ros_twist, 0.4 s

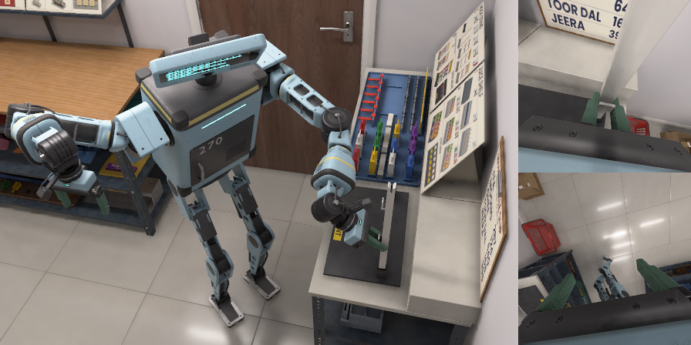R 220 -508 434, 0 -1 -100, -82 -57 1, 110. L 701 139 171, 62 48 -61, 61 -79 -1, 20. Base. Camera 1312 -636 1448, -60 38 -70, 61 79 -10

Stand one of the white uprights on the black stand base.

right_twist: {linear: {x: 0.000, y: 0.000, z: 0.000}, angular: {x: 0.00, y: 0.00, z: 0.00}}
right_gripper: {position: 0.110}
left_twist: {linear: {x: -0.002, y: 0.000, z: -0.022}, angular: {x: 0.00, y: 0.00, z: 0.00}}
left_gripper: {position: 0.000}
cmd_vel: {linear: {x: 0.000, y: 0.000}, angular: {z: 0.000}}
